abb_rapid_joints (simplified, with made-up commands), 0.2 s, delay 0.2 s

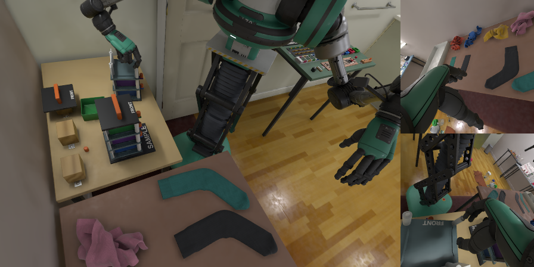R joints -27 60 24 107 100 -97 -96, 261 -386 1019, -1 1 -100, -20 98 1, 43, tips 15 17 124, 24 74 124, 6 76 125, -10 40 66, -21 39 59. L joints -2 45 35 124 54 -97 3, 379 432 1176, 0 0 -100, -100 0 0, 96, tips 15 12 123, 21 -106 124, 4 -106 126, -13 -107 122, -28 -104 102. Torso joints 425. Base. Camera 836 139 1599, -58 -14 -80, -45 87 18
T_ROB_R: MoveAbsJ [-27.3,59.5,24.2,107.0,99.8,-97.1,-95.7], v10, fine, tool0;
T_ROB_R: g_MoveTo 43.0;
T_ROB_R: Set_thumb [15.1,17.1,124.4];
T_ROB_R: Set_index [23.7,74.4,124.1];
T_ROB_R: Set_middle [6.3,75.8,124.9];
T_ROB_R: Set_ring [-9.6,40.3,65.6];
T_ROB_R: Set_little [-21.1,38.7,59.2];
T_ROB_L: MoveAbsJ [-2.4,44.9,34.6,123.6,54.5,-96.9,3.2], v10, fine, tool0;
T_ROB_L: g_MoveTo 96.0;
T_ROB_L: Set_thumb [15.0,12.1,123.0];
T_ROB_L: Set_index [21.1,-105.7,124.2];
T_ROB_L: Set_middle [3.6,-106.4,125.8];
T_ROB_L: Set_ring [-12.5,-106.9,121.6];
T_ROB_L: Set_little [-28.1,-104.4,102.2];
Set_torso [425.4];
Set_base [0.0,0.0,0.0];

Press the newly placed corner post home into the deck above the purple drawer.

T_ROB_R: MoveAbsJ [-26.9,59.2,22.0,105.2,98.3,-95.7,-97.5], v50, fine, tool0;
T_ROB_R: g_MoveTo 44.1;
T_ROB_R: Set_thumb [15.3,17.0,124.4];
T_ROB_R: Set_index [23.6,77.1,126.1];
T_ROB_R: Set_middle [6.2,75.9,124.9];
T_ROB_R: Set_ring [-9.6,40.4,65.7];
T_ROB_R: Set_little [-20.9,38.7,59.3];
T_ROB_L: MoveAbsJ [-2.0,45.3,33.8,123.7,54.3,-96.9,3.8], v20, fine, tool0;
T_ROB_L: Set_thumb [15.0,12.0,123.1];
T_ROB_L: Set_middle [3.7,-106.0,125.8];
Set_base [0.1,0.0,0.0];
